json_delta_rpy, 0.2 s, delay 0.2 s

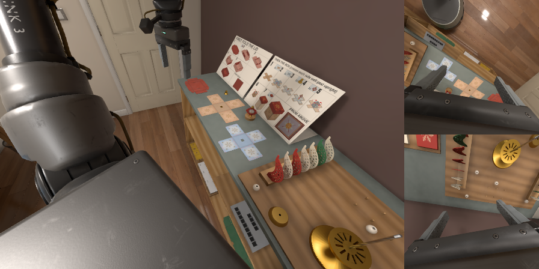R 563 -388 347, 0 0 -100, 0 100 0, 110. L 400 492 372, 0 0 -100, 0 100 0, 110. Base. Camera 107 58 594, 48 50 -72, 72 -69 0

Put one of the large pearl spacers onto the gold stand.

{"base": {"forward": 0.8, "left": 0.0, "turn_left": -5.4}}
